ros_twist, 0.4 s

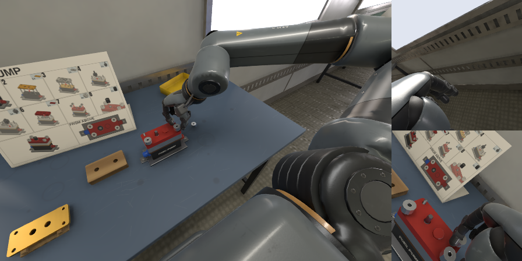R 435 -166 947, -1 0 -100, 95 32 -1, 14, tips 16 25 123, 25 67 124, 6 44 67, -13 41 59. L 313 566 1011, 0 1 -100, -70 -71 -1, 96, tips 17 13 122, 29 -106 123, 6 -107 125, -18 -107 121. Base. Camera 117 -41 1285, 57 -35 -74, -52 -85 0

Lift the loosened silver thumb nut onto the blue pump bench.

right_twist: {linear: {x: -0.005, y: -0.001, z: 0.010}, angular: {x: -0.02, y: 0.00, z: -1.60}}
right_gripper: {position: 0.015}
right_thumb: {thumb_x: 0.000, thumb_y: -0.001, thumb_z: 0.002}
right_index: {index_x: 0.000, index_y: 0.002, index_z: 0.001}
right_middle: {middle_x: 0.000, middle_y: -0.001, middle_z: 0.011}
right_ring: {ring_x: 0.001, ring_y: -0.002, ring_z: 0.010}
left_twist: {linear: {x: 0.000, y: 0.000, z: 0.000}, angular: {x: 0.00, y: 0.00, z: 0.00}}
left_gripper: {position: 0.096}
left_thumb: {thumb_x: 0.000, thumb_y: 0.000, thumb_z: 0.000}
left_index: {index_x: 0.000, index_y: 0.000, index_z: 0.000}
left_middle: {middle_x: 0.000, middle_y: 0.000, middle_z: 0.000}
left_ring: {ring_x: 0.000, ring_y: 0.000, ring_z: 0.000}
cmd_vel: {linear: {x: 0.000, y: 0.000}, angular: {z: 0.000}}
